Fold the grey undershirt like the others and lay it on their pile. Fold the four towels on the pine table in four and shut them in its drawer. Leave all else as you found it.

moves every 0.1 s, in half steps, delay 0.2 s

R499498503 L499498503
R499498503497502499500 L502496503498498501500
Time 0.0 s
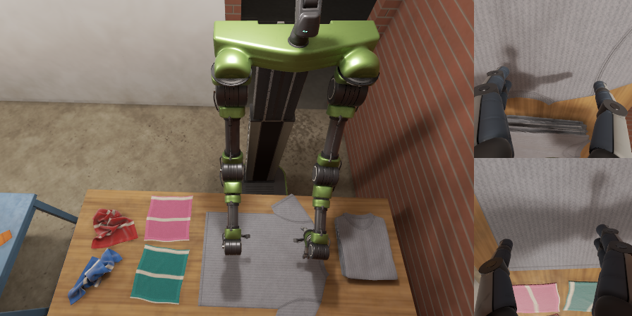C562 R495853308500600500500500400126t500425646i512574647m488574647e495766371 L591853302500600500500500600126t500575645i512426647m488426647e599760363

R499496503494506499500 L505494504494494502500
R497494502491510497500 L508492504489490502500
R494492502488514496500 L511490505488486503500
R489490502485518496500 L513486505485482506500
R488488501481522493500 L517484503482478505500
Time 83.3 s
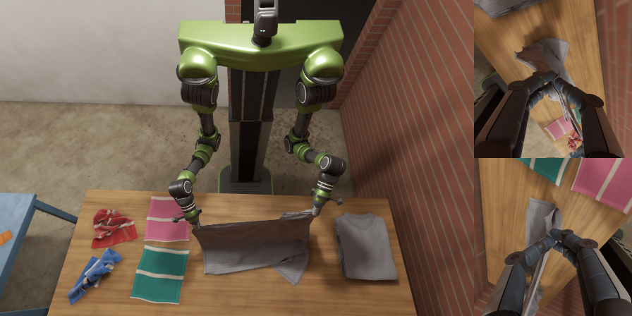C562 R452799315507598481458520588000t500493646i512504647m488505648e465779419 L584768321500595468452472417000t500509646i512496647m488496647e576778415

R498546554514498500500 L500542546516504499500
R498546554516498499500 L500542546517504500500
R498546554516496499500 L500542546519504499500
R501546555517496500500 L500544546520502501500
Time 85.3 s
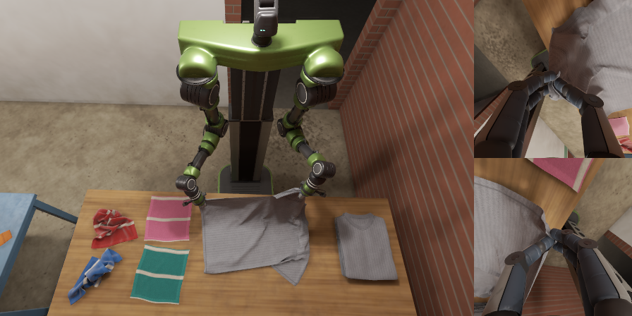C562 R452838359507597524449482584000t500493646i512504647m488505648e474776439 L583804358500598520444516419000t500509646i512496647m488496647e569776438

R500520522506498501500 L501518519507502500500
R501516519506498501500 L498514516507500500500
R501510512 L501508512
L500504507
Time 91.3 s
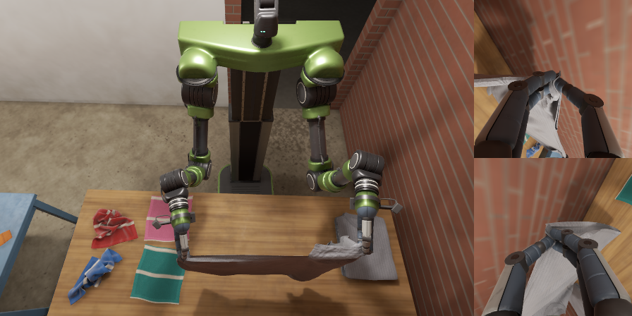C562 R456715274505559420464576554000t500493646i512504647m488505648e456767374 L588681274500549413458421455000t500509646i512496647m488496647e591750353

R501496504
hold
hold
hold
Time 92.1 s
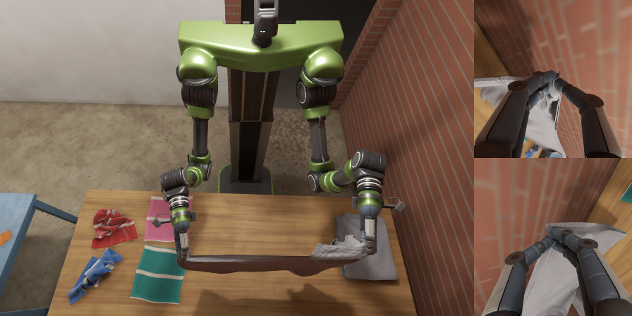C562 R457712273504557418465577553000t500493646i512504647m488505648e456767373 L588678273500547412457420457000t500509646i512496647m488496647e591749352

hold
hold
hold
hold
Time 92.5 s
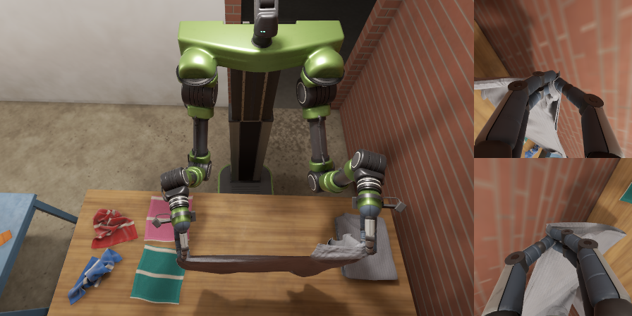C562 R457712273504557418465577553000t500493646i512504647m488505648e456767373 L588679273500547412457420457000t500509646i512496647m488496647e591749352

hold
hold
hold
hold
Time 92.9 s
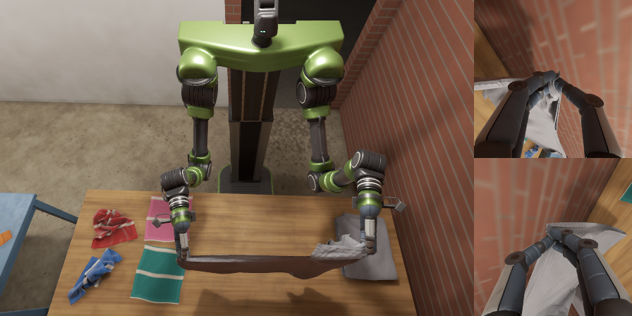C562 R457712273504557418465577553000t500493646i512504647m488505648e456767373 L588678273500547412457420457000t500509646i512496647m488496647e591749352

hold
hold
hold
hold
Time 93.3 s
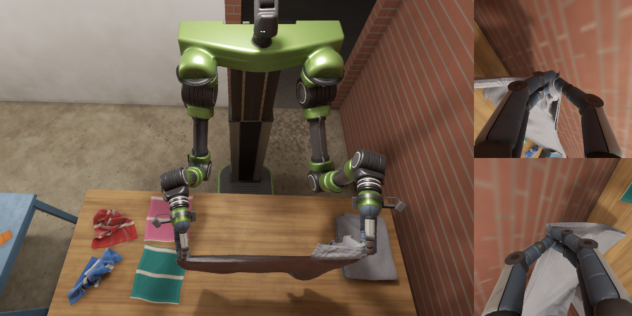C562 R457712273504557418465577553000t500493646i512504647m488505648e456767373 L588678273500547412457420457000t500509646i512496647m488496647e591749352

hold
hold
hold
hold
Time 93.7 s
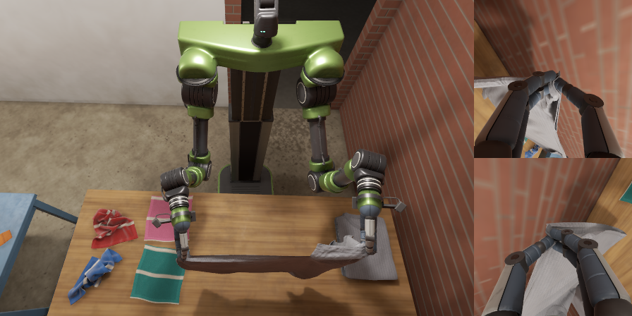C562 R457712273504557418465577553000t500493646i512504647m488505648e456767373 L588678273500547412457420457000t500509646i512496647m488496647e591749352

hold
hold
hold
R500498493 L501498494
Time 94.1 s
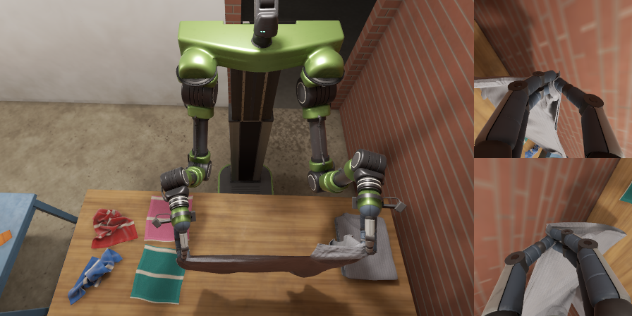C562 R457712273504557418465577553000t500493646i512504647m488505648e456767373 L588678273500547412457420457000t500509646i512496647m488496647e591749352

R502498482 L503498483
R505498468 L506498469501498502500
R508498458503498501500 L508498458
R510498447 L511498449503498501500
R512498439504500499500 L513498441503500501500
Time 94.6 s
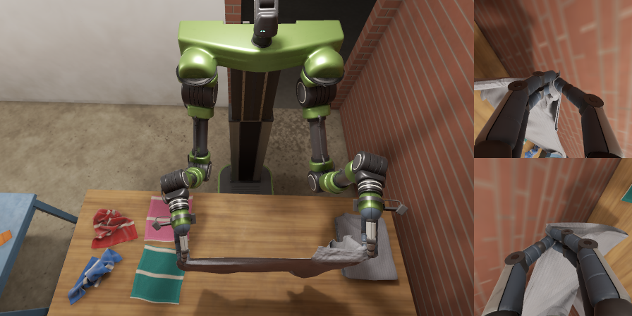C562 R457712271504557418465577553000t500493646i512504647m488505648e457766371 L589678271500548412457420457000t500509646i512496647m488496647e591749351

R512500436504500499500 L512498436503500501500
R513500433506500501500 L512498436503500501500
R511500434 L512498436
R511498434503500501500 L511498437503500501500
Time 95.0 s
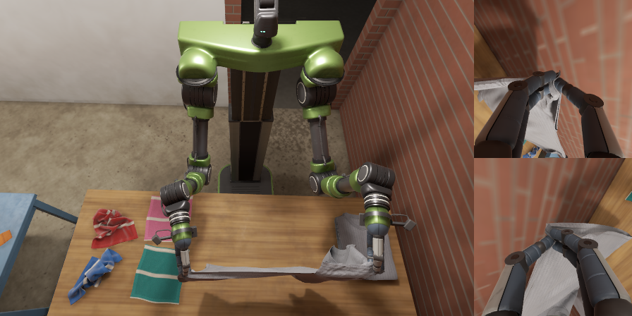C562 R459712260505560420465576555000t500493646i512504647m488505648e457762365 L591679260500550413458421455000t500509646i512496647m488496647e591745348

R510502436504500499500 L510500436
R510502436504500499500 L510500436503498501500
R508502434504500499500 L510500436504498499500
R510502436504500499500 L508500437504498499500
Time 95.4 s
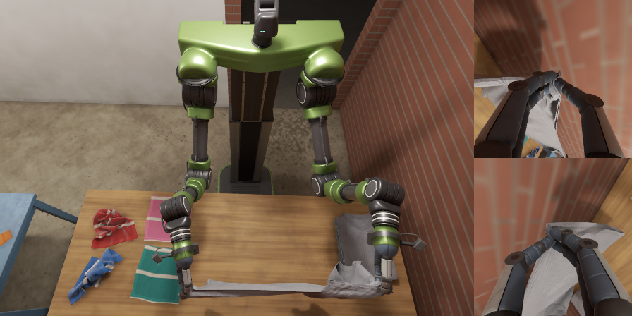C562 R461712248505562422464574557000t500493646i512504647m488505648e458757358 L592679249500551414458422453000t500509646i512496647m488496647e592740344

R508504437506500501500 L508502437506500501500
R508506437506500501500 L508506437507500500500
R508508437506498501500 L509508438509500499500
R507512435507498500500 L507512439509500499500
